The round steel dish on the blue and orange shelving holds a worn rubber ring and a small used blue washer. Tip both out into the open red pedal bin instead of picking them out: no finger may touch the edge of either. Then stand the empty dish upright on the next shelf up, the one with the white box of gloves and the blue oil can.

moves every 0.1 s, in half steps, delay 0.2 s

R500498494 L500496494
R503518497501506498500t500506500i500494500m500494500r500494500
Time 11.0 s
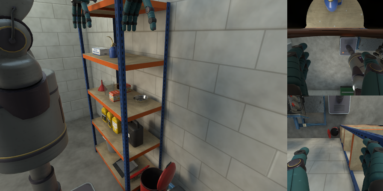C522 R496490496500600500440501580202t500381732i537616735m500616735r463616735e442394398 L386484580500600500560500420202t500620732i537383734m500383734r463383734e307387501

R508552497502518494500t500511500i500489500m500489500r500489500
R514582496504526493500t500511500i500489500m500489500r500489500
R517596496505532491500t500501500i500501500m500501500r500501500
R517602499508534491500t500508502i500498501m500498501r500498501
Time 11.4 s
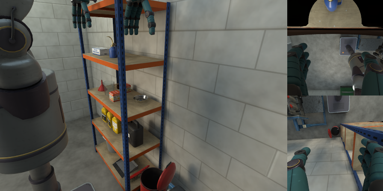C522 R498498496503600500447502585190t500389733i537608735m500608735r463608735e442394399 L386484580500600500560500420202t500620732i537383734m500383734r463383734e307387501

R518604500511534491500t500500499i500498500m500498500r500498500 L498496496
R516604500512534492500t500502499i500496499m500496499r500496499
R516602500515534492500i500502499m500502499r500502499
R516598503517532493500t500508502i500498501m500498501r500498501
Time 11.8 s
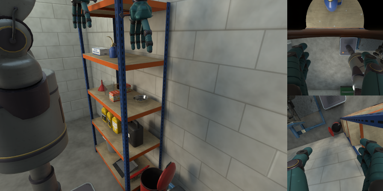C522 R502521497509600503471500596182t500394733i537604735m500604735r463604735e444395401 L386484580500600500560500420202t500620732i537383734m500383734r463383734e307387501

R516596503518532495500t500501500i500499500m500499500r500499500
R516594506520532496500t500504502i500496501m500496501r500496501
R515594508521532497500t500508502i500494501m500494501r500494501
R513590509521532497500t500497499i500502499m500502499r500502499
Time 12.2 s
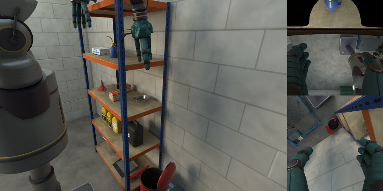C522 R506543499515598510496490599179t500396733i537603735m500603735r463603735e447398406 L386484580500600500560500420202t500620732i537383734m500383734r463383734e307387501

R511588512523530498500t500501500i500500499m500500499r500500499
R511586515524530500500t500494498i500503499m500503499r500503499
R510584516524528503500
R510582519524528505500
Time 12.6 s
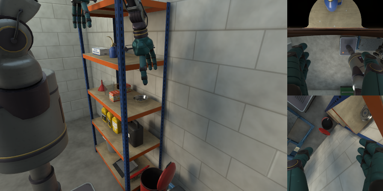C522 R509563503519596520520476595177t500397733i537602735m500602735r463602735e451402414 L386484580500600500560500420202t500620732i537383734m500383734r463383734e307387501

R508582521526528507500
R509580524527526508500
R506578527529526509500
R505574531528524511500
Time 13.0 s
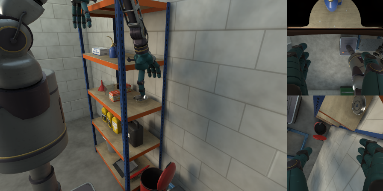C522 R511581509520593532542463583181t500394732i537604735m500604735r463604735e457410424 L386484580500600500560500420202t500620732i537383734m500383734r463383734e307387501

R502574537528522514500
R502570544528520517500
R500568548530520518500
R498566554530518521500
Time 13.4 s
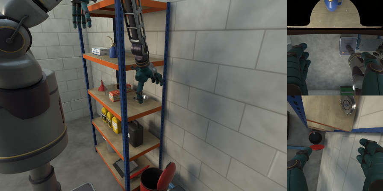C522 R512598518518587545559454566181t500394732i537604735m500604735r463604735e469423429 L386484580500600500560500420202t500620732i537383734m500383734r463383734e306387501

R494564561531516522500
R491558571531512525500
R487554579530510526500
R487548584529508525500
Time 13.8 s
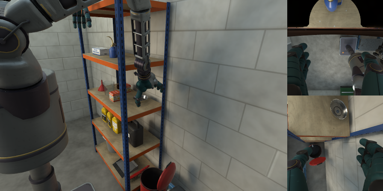C522 R512611529513581557573453550181t500394732i537604735m500604735r463604735e486445425 L386484580500600500560500420202t500620732i537383734m500383734r463383734e306387501

R483542589529506525500
R482536590526502525500
R482532590523502523500
R481528592521500521500
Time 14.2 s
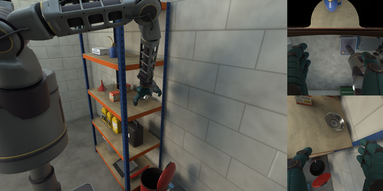C522 R507624551501571570585462537181t500394732i537604735m500604735r463604735e501475416 L386484580500600500560500420202t500620732i537383734m500383734r463383734e306387501

R477526597518500521500
R479524594515500519500
R478522589512500516500
R478520579508498512500
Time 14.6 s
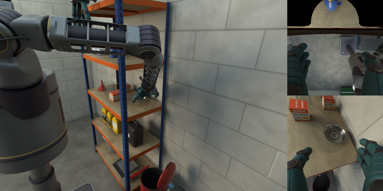C522 R503630573488563577590474535181t500394732i537604735m500604735r463604735e503509413 L386484580500600500560500420202t500620732i537383734m500383734r463383734e306387501

R480518568505498510500
R486512549503502505500
R493504523
L500496494
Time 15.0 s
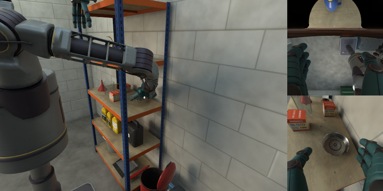C522 R498636589479559578591483538181t500394732i537604735m500604735r463604735e497530424 L386484580500600500560500420202t500620732i537383734m500383734r463383734e306387501

hold
hold
hold
hold
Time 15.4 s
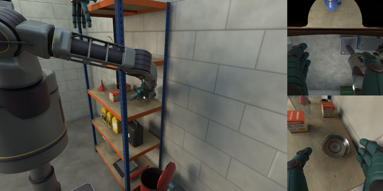C522 R498636591481559579592482536181t500394732i537604735m500604735r463604735e495531426 L386484580500600500560500420202t500620732i537383734m500383734r463383734e306387501

R501492496
hold
hold
hold
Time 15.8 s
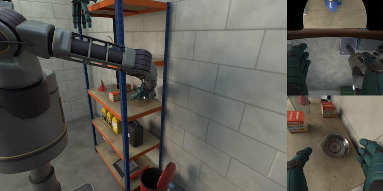C522 R498635591481559579592482536181t500394732i537604735m500604735r463604735e496531426 L386485581500600500560500420202t500620732i537383734m500383734r463383734e306387501

L498496496
Rt500501500i500499500m500499500r500499500
R499500507500498503500t500503500
R499506523498494506500t500501500i500500499m500500499r500500499
R498514536493492505500i500500499m500501500r500501500
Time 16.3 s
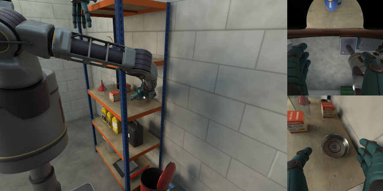C522 R498635591481559579592482536181t500394732i537603735m500603735r463603735e496531426 L386484580500600500560500420202t500620732i537383734m500383734r463383734e306387501

R496516541490494505500t500506501i500497501m500497501r500497501
R493518539487498502500t500502499i500496500m500496500r500496500
R492514533486498498500t500503499i500494500m500495500r500495500
R492512525487500497500t500502499m500496500r500496500
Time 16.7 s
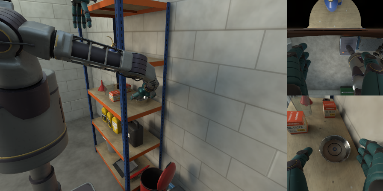C522 R498639598473561575590488542179t500396732i537602734m500603735r463603735e489536437 L386484580500600500560500420202t500620732i537383734m500383734r463383734e306387501

R493508517487500497500i500498500m500497500r500497500
R494508513488500495500t500501501i500498501m500499500r500499500
R494506513490502494500t500498500i500500501
R494506510490502494500t500501500i500499500m500499500r500499500
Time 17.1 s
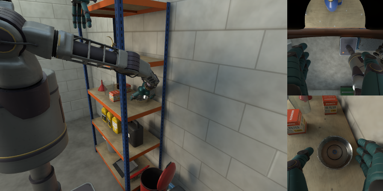C522 R496643604471568568589493545169t500400732i537597734m500597735r463597735e481536451 L386484581500600500560500420202t500620732i537383734m500383734r463383734e306387501

R495504506491500495500t500507501i500496500m500496500r500496500
R497500503494500498500t500501500i500501500m500500499r500500499 L500496494
Ri500502500m500501500r500501500
Rt500498499m500502500r500502500
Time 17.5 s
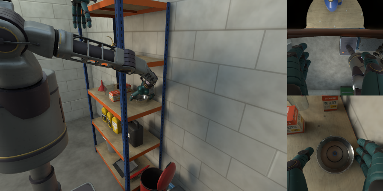C522 R495645606473573563589494545166t500401732i537595735m500596735r463596735e475534460 L386484581500600500560500420202t500620732i537383734m500383734r463383734e306387501

Rt500500499i500500499m500498500r500498500
Rt500506500i500494500m500491500r500491500
R498494496t500512500i500489500m500488500r500488500
Rt500511500i500488500m500487500r500487500
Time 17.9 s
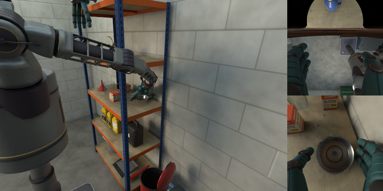C522 R495645607473574562589494545167t500401732i537596735m500596734r463596734e474534461 L386484580500600500560500420202t500620732i537383734m500383734r463383734e306387501

Rt500508500i500488500m500487500r500487500
Rt500505500i500488500m500499500r500487500
Rt500493500i500488500r500487500
Ri500488500r500490500
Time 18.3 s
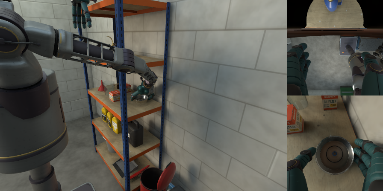C522 R495645607474574562589494545144t500412732i537583735m500584734r463581734e474534461 L386484580500600500560500420202t500620732i537383734m500383734r463383734e306387501

Rt500501500i500501500m500498500r500499500
Rt500512500i500499500m500494500r500497500
Rt500520501i500497500m500491501r500494500
Rt500522501i500492500m500489501r500490500
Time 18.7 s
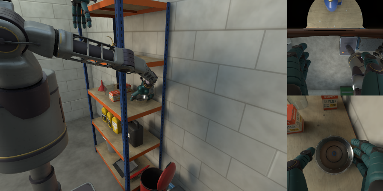C522 R495645607474574562589494545149t500407732i537571735m500585734r463571734e474534461 L386484580500600500560500420202t500620732i537383734m500383734r463383734e306387501

hold
R500490497t500523500i500492500m500483501r500484500
R500484497m500482500r500483499
R498476496t500521500
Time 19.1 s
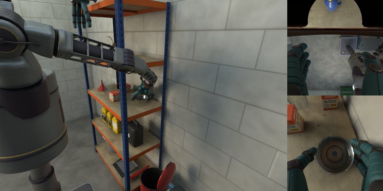C522 R495645607474574562589494545142t500414732i537567735m500584734r463573734e475534461 L386484580500600500560500420202t500620732i537383734m500383734r463383734e306387501

R498472493
R498474493
hold
hold
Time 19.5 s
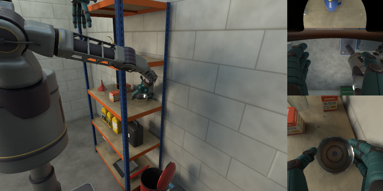C522 R495642607474574562589494545141t500415732i537562735m500584734r463573735e477531459 L386484580500600499560500420202t500620732i537383734m500383734r463383734e306387501

hold
hold
hold
hold
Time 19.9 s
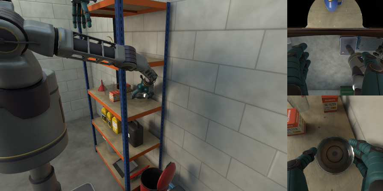C522 R495641607474574562589494545141t500415732i537562735m500584734r463573735e477530459 L386484580500600500560500420202t500620732i537383734m500383734r463383734e306387501

R498492493
hold
R500492494
hold
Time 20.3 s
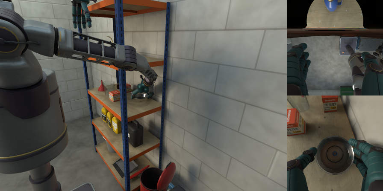C522 R495641606474574562589494545141t500415732i537562735m500584734r463573735e477530459 L386484580500600500560500420202t500620732i537383734m500383734r463383734e306387501

hold
R507494477500496500500 L491496489
R517492456500494500500e517512475 L482496481
R527490439503492500500 L473496473
R529490430502492501500 L470494468
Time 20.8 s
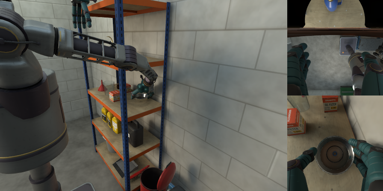C522 R495641605473574561589494546141t500415732i537562735m500584734r463573735e478529458 L385485580500600499560500420202t500620732i537383734m500383734r463383734e306387500

R535488424502490501500 L467494468
R539488419500490503500 L464496471
R544490413500490503500 L464498474
R549486410499490502500 L468498472
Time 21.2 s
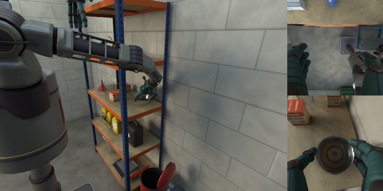C522 R502640592470574561586493551141t500415732i537562735m500584734r463573735e487529446 L379484575500600500560500420202t500620732i537383734m500383734r463383734e300387494

R552486407499490502500 L473496473
R555484407499490502500 L479494479
R555488407497492503500e513512458 L488494487
R559492411499494502500
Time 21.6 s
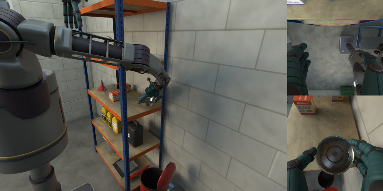C522 R512639573467574559583492556141t500415732i537562735m500584734r463573735e495526432 L373485570501600500560500420202t500620732i537383734m500383734r463383734e295387488

R562502414
R562510416499496502500
R558520418
R556530421499502502500
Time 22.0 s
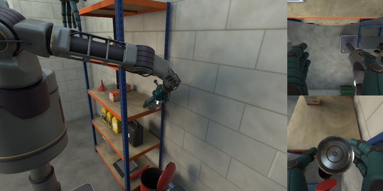C522 R523638556465574557580493559141t500415732i537562735m500584734r463573735e499527420 L371484569500600500560500420202t500620732i537383734m500383734r463383734e294386487

R552542423497504500500
R546548429498506499500
R540550439498506499500
R529544451500506500500
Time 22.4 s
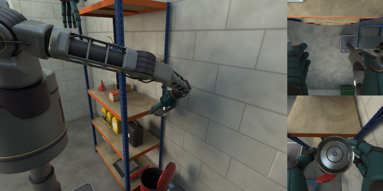C522 R537646537464574557580494559141t500415732i537562735m500584734r463573735e499533415 L371484569500600500560500420202t500620732i537383734m500383734r463383734e294386487

R515524473
R504506490
R497494500497502497500
hold
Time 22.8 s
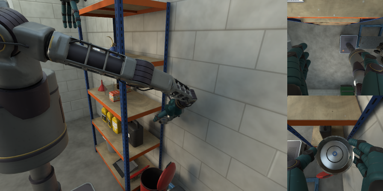C522 R544655527465573559582494556141t500415732i537562735m500584734r463573735e496541413 L371484569500600500560500420202t500620732i537383734m500383734r463383734e294387487

hold
hold
R500494497
L495496496
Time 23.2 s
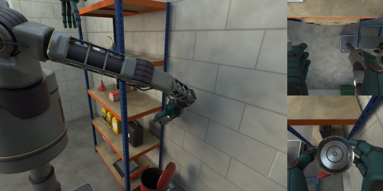C522 R544656527466574558583494556141t500415732i537562735m500584734r463573735e497539412 L371484569500600500560500420202t500620732i537383734m500383734r463383734e294386487

L494494495
hold
hold
hold
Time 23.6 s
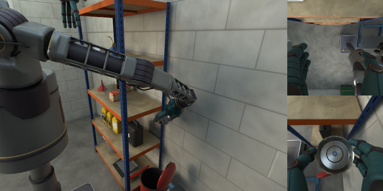C522 R544656527466574558583494556141t500415732i537562735m500584734r463573735e497539412 L371484569500600500560500420202t500620732i537383734m500383734r463383734e294387487

hold
hold
R498500499e494518510 L497504497e506508508
R497510497e494528510 L497512497e506518508
R495522496e495534512 L497522497e506526508
